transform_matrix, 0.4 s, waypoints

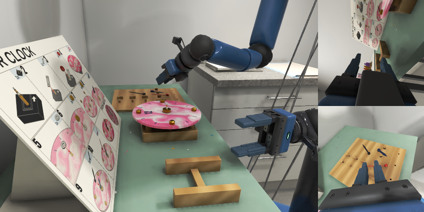R 510 -152 944, 48 -63 -61, -79 -61 -1, 20. L 368 263 921, 96 28 0, 0 0 -100, 60. Base. Camera 574 682 1157, -6 -93 -36, -100 6 1
right matrix: 0.369 -0.795 0.482 0.510 -0.490 -0.607 -0.626 -0.152 0.790 -0.005 -0.613 0.944; gripper: 0.020
left matrix: 0.279 0.001 0.960 0.368 -0.960 -0.001 0.279 0.263 0.001 -1.000 0.000 0.921; gripper: 0.060
base: 0.000 0.000 0.000

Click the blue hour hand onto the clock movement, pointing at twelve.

right matrix: 0.095 -0.987 0.130 0.540 -0.607 -0.161 -0.778 -0.247 0.789 -0.005 -0.615 0.918
left matrix: 0.279 0.001 0.960 0.368 -0.960 -0.001 0.279 0.263 0.001 -1.000 0.001 0.921
